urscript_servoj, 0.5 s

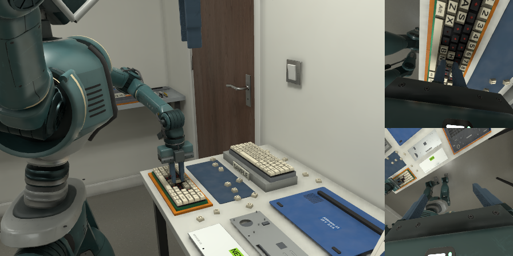R joints 161 49 -121 101 -43 108 -133, 330 -254 552, 0 0 -100, 0 -100 0, 110. L joints 44 66 -80 124 -124 75 -13, 304 262 48, 0 0 -100, 96 27 0, 17. Torso joints 473. Base. Camera 275 -852 599, 8 94 -32, 99 -10 -6
servoj([2.8106, 0.8508, -2.1095, 1.7615, -0.7464, 1.8931, -2.3143]) # right
rq_move(0) # right
servoj([0.7697, 1.1540, -1.3945, 2.1700, -2.1597, 1.3010, -0.2288]) # left
rq_move(216) # left
set_torso([0.473])
set_base([0.000, 0.000, 0.0000])

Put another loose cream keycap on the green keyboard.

servoj([0.7611, 1.1473, -1.3986, 2.1540, -2.1684, 1.2879, -0.2328]) # left
rq_move(232) # left
set_base([0.000, 0.000, -0.0002])
